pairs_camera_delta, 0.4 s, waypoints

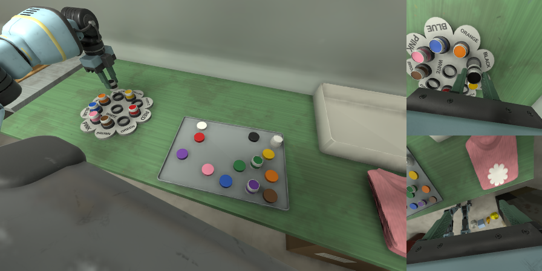R 395 101 218, 0 62 78, 91 33 -26, 110. L -367 -211 653, 0 62 78, 27 -75 60, 33. Base. Head 25 52. Camera 1317, 0 -62 -78

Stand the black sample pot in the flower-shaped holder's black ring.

R: position x=+0 y=+0 z=+0 | L: position x=-1 y=+18 z=+21 rotation rx=+0.1 ry=+0.1 rz=+0.3 grip=-4 | base forward=+0 left=+0 turn_left=+0.0
